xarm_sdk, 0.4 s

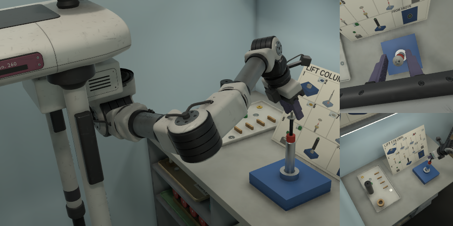R 697 -192 253, 43 -2 -90, -5 -100 0, 38. Base. Camera -106 -1036 819, 40 81 -43, 87 -48 -8
arm.set_servo_cartesian([697.2, -192.5, 253.5, -179.7, -25.7, -3.2])
arm.set_gripper_position(291)
base.move(0.0, 0.0, 0.0)

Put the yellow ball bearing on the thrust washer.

arm.set_servo_cartesian([715.5, -174.8, 285.6, -179.7, -25.7, -0.6])
